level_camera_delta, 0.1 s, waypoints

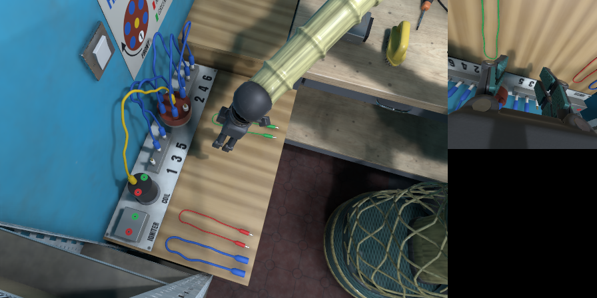R 19 816 358, -24 97 7, -28 0 -96, 64. Camera 953, 2 93 36, 100 -2 0

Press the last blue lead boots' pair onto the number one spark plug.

R511510444495500482500
